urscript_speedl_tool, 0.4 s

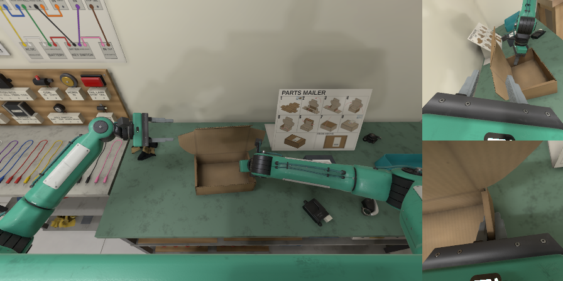R 167 709 441, -4 85 52, 100 0 8, 9. L -148 472 442, 94 26 24, 2 64 -77, 55. Base. Head 0 50. Camera 738, 0 77 64, 100 0 0

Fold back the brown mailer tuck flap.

speedl(in_tool([0.036, 0.060, 0.022, 0.04, 0.00, -0.06]), a=5) # right
rq_move(243) # right
speedl(in_tool([0.000, 0.000, 0.000, 0.00, 0.00, 0.00]), a=5) # left
rq_move(127) # left
set_base([0.000, 0.000, 0.000])
set_head([0.00, 0.00])
